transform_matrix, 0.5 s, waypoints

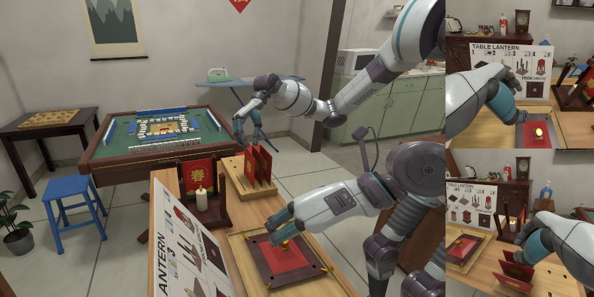R 590 -308 208, 0 51 -86, 100 0 0, 14, tips 21 41 153, 33 76 155, 9 75 155. L 663 111 207, 14 -53 -84, -97 -24 -1, 57, tips 22 -20 153, 30 -97 154, 5 -97 154. Camera 888 447 576, -22 -87 -44, -97 26 -3
right matrix: -0.002 1.000 0.002 0.590 0.858 0.001 0.514 -0.308 0.514 0.003 -0.858 0.208; gripper: 0.014; thumb: 0.021 0.041 0.153; index: 0.033 0.076 0.155; middle: 0.009 0.075 0.155
left matrix: 0.202 -0.970 0.138 0.663 -0.812 -0.244 -0.530 0.111 0.548 -0.005 -0.837 0.207; gripper: 0.057; thumb: 0.022 -0.020 0.153; index: 0.030 -0.097 0.154; middle: 0.005 -0.097 0.154

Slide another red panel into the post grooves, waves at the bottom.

right matrix: -0.005 1.000 0.000 0.589 0.857 0.004 0.515 -0.305 0.515 0.003 -0.857 0.175
left matrix: 0.201 -0.970 0.138 0.663 -0.812 -0.244 -0.530 0.112 0.547 -0.005 -0.837 0.208; thumb: 0.022 -0.019 0.153; index: 0.030 -0.096 0.154
